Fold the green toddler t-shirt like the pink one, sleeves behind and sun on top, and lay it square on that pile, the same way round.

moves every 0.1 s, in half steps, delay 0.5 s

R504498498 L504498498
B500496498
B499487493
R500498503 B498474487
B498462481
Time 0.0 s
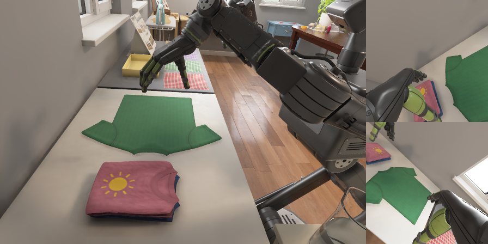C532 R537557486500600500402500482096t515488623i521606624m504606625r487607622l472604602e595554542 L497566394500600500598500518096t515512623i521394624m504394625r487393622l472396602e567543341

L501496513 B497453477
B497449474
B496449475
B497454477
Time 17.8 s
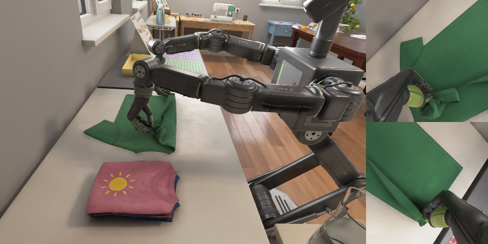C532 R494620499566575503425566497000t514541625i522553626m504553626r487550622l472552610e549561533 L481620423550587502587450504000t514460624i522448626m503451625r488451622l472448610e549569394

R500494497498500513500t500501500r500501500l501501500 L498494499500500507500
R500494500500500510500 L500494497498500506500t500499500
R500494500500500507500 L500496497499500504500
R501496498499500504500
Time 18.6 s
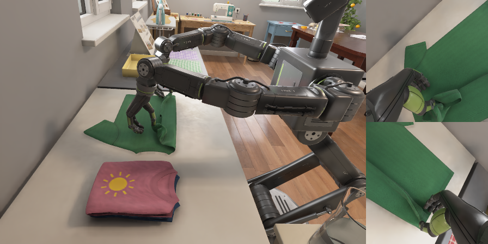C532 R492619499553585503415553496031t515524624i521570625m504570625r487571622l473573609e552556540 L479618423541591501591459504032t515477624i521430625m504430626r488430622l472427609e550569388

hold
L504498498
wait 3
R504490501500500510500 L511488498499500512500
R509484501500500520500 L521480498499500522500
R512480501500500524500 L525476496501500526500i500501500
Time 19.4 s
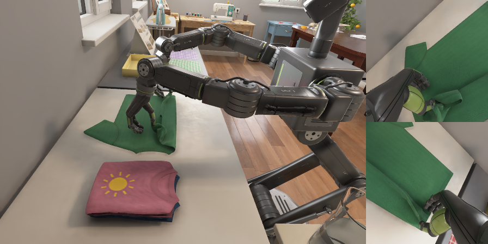C532 R492619499552585502415552496031t515524624i521570625m504570625r487570622l473573609e552556540 L479618423541591502591459504032t515476624i521430625m504430626r488430622l472427609e550569387

R513482499500500524500 L527478497501500526500
R510486500500500524500 L525482496498500526500
R509488501498500523500 L524486498500500524500
R508490503498500523500 L524490498500500524500
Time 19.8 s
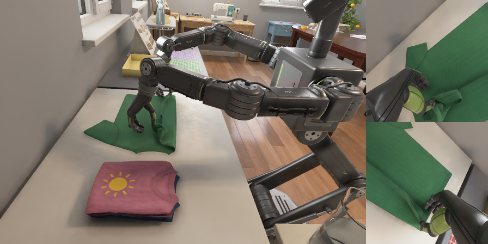C532 R492618500546589503411546496031t515524624i521570625m504570625r487570622l473573609e554554544 L481617423534594501594466505032t515476624i521430625m504430626r488430622l472427609e552568380

R510494503500500524500 L527494497500500524500
R512496501498500526500 L530496497498500526500
R514498501498500526500e523492526 L532500496498500526500
R513498502500500524500 L534502497498502526500
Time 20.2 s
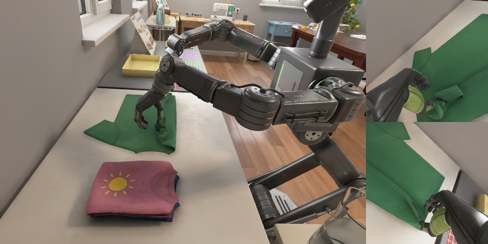C532 R494615500530596502405530496031t515524624i521570625m504570625r487570622l473573609e560551551 L485613422515599501599485505031t515476624i521430625m504430626r488430622l472427609e556567368

R513500502500500524500 L534504497500502524500
R512502501500500524500 L530504497501500523500
R510502503498500523500 L525506496499500522500
R508506503499500519500 L520510497498500516500
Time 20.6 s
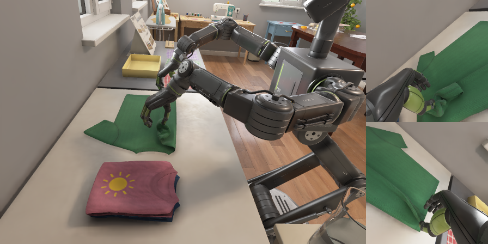C532 R495615500511599501401511496031t515524624i521570625m504570625r487570622l473573609e565550558 L490613422495600500600505505031t515476624i521431625m504430626r488430622l472427609e561567359

R506510502500500517500 L512514497500500510500
R503514502501500516500 L507520497500500507500
R502518501499500514500 L504526498500500507500
R499516502 L500522497
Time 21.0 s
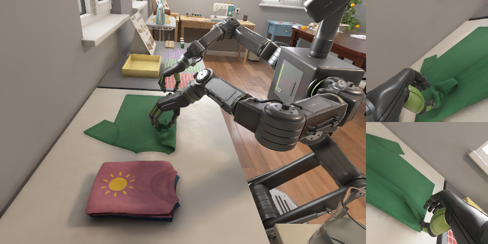C532 R496616501493600500400493496031t515524624i521570625m504570625r487570622l473573609e569551563 L495614421477597499597523504031t515476624i521431625m504430626r488430622l472427609e564570353

R497512500 L494514498
R491504499499500502500 L482506497
R487502498 L472502497
R484500498 L468500499
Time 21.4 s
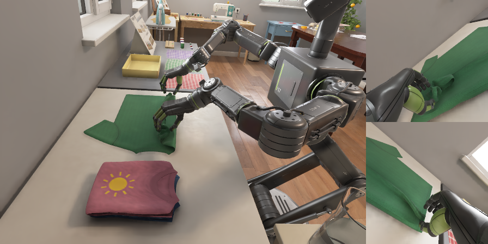C532 R496619501482598500402482495031t515524624i521570625m504570625r487570622l473573609e570555565 L497618421471596499596529504031t515476624i521431625m504430626r488430622l472427609e565573352

R484498498 L469498502
R486498499 L467496501
R486498499 L466496500
R486498499 L466498500
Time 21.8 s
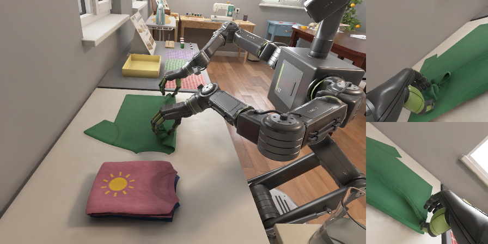C532 R494621501480598499402480496031t515524624i521570625m504570625r487570622l473573609e569556565 L493621420471596499595529504031t515476624i521431625m504430626r488430622l472427609e565575353

R487498498 L467498501
R486498499 L468498499
R486496499 L468496499
R486496499 L468496499
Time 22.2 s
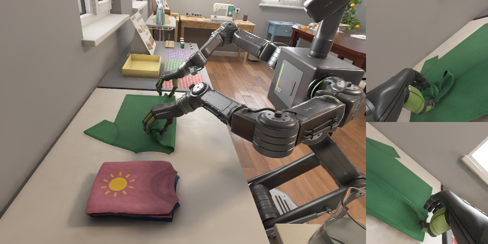C532 R491621501480598499402480496031t515524624i521570625m504570625r487570622l473573609e567556563 L485621420471596499596529504031t515476624i521431625m504430626r488430622l472427609e563575356

R485498497 L468496499
R486498499e489494485 L468498499
R486498499 L470498500
R486496499 L473496500
